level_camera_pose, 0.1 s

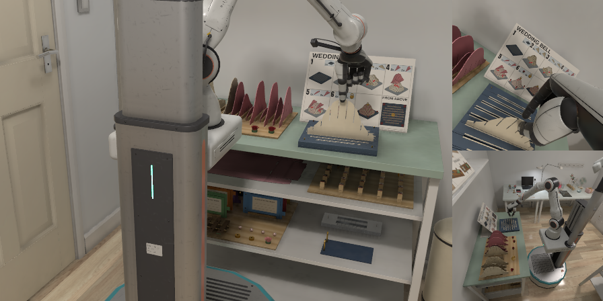R 423 432 1732, 2 100 9, 40 -9 91, 0, tips 22 52 176, 23 82 178, 9 62 102, -14 57 88, -31 56 82. Base. Camera 1372, 1 35 94, 100 -2 0
R606608683502600509540491591000t500500500i500500500m500500500r500500500l500500500 B500500500

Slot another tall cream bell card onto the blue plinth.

R602604687501600509533491594002t500498500i500501500m499500502r500500502l500500503
